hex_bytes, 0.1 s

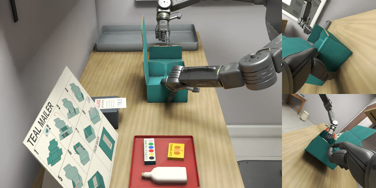R 97 600 1636, -2 97 -24, -9 -24 -97, 0, tips 28 66 79, 24 91 102, 5 34 53, -8 32 49, -18 31 46. L 91 697 1298, -24 95 22, -3 22 -98, 27, tips 13 -19 104, 18 -59 105, 4 -59 105, -11 -60 102, -23 -62 92. Camera 719, -1 46 89, 100 3 0

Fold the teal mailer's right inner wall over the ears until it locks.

800800800800800800FFF800800800800800800800800800800800800800800800800800800800800800A92800800800800800800800800800800800800800800800
